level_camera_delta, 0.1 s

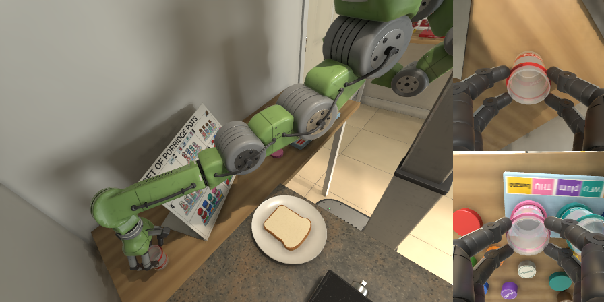R 381 574 914, 0 100 0, -72 0 -70, 36, tips 19 -26 146, 18 26 147, -18 26 147, -18 -27 146. L -331 601 254, -7 100 0, -1 0 -100, 41, tips 18 28 146, 18 -29 146, -18 -28 146, -18 28 146. Base. Camera 673, -12 67 74, 98 17 0

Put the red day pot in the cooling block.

R500501500500500500503t500498500i500502500m500502500r500499500 L500500500500500500494t500497500i500504500m500504500r500496500 B500500500
